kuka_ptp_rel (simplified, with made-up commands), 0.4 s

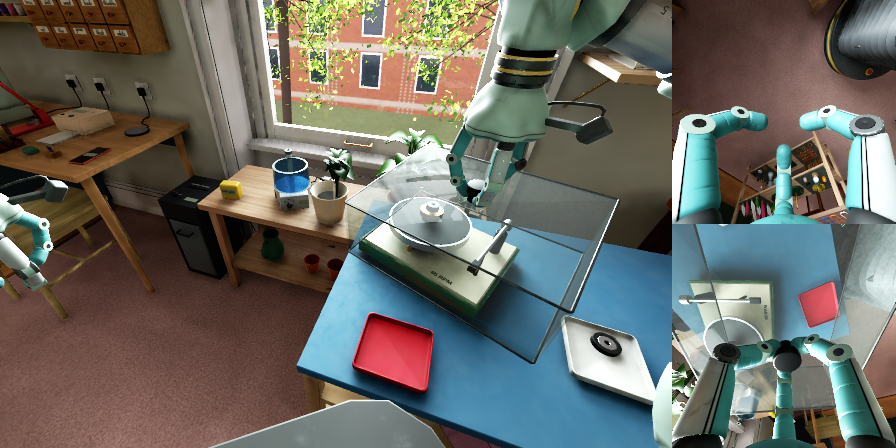R joints 126 60 -94 107 -119 142 86, 398 -333 302, 0 0 -100, 0 100 0, 14, tips 0 -13 143, 14 9 145, -14 9 145. L joints 113 50 -100 91 -116 120 -134, 512 315 209, 0 0 -100, -70 -72 0, 40, tips 0 28 133, 24 -14 133, -24 -14 133. Torso joints 250. Base. Head -17 38. Camera 108 -26 533, 75 -23 -62, -29 -96 0

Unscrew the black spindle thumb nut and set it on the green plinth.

R: PTP_REL {A1 0.01, A2 0.05, A3 -0.01, A4 0.00, A5 0.00, A6 -0.01, A7 -0.04}
R: GRIP(45.6)
R: SET_index({index_x 0.1, index_y 0.1, index_z -2.0})
R: SET_middle({middle_x 0.2, middle_y 0.3, middle_z -1.0})
L: GRIP(39.9)
SET_base({forward 0.0, left 0.0, turn_left -1.80})
